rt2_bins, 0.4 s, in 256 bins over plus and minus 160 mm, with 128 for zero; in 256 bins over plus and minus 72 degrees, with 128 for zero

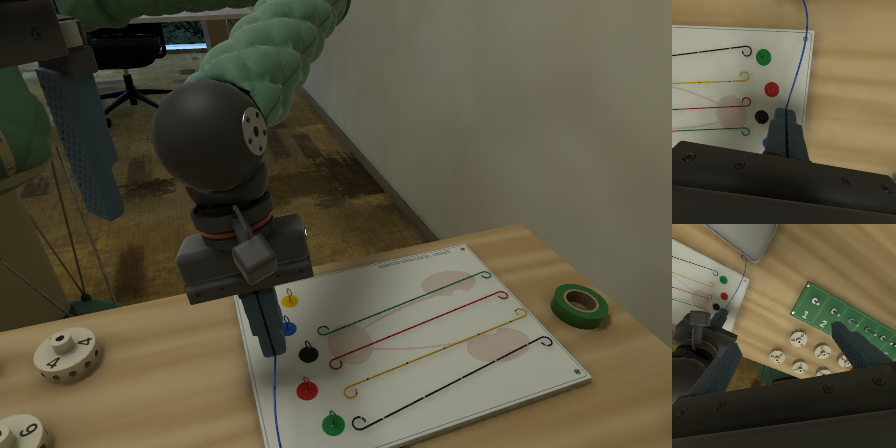R 828 -206 290, 0 0 -100, 0 -100 0, 110. L 831 -32 63, 26 -5 -97, -74 -65 -16, 1. Camera 1032 -250 407, -42 71 -57, 86 52 1

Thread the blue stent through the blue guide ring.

0 128 128 128 128 128 128 0 136 130 131 120 137 126 246
